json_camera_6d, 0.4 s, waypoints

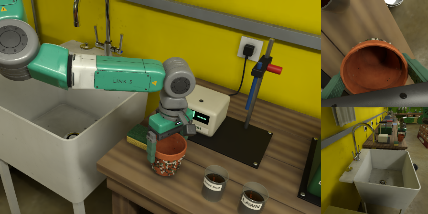R 18 115 817, -9 82 57, -78 30 -55, 99. Base. Camera 945, 8 -82 -57
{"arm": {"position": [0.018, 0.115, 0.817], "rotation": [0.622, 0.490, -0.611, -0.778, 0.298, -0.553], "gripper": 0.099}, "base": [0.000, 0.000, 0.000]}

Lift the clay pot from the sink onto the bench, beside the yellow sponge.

{"arm": {"position": [0.017, 0.123, 0.823], "rotation": [0.622, 0.486, -0.613, -0.778, 0.297, -0.554], "gripper": 0.089}, "base": [0.000, 0.000, 0.000]}
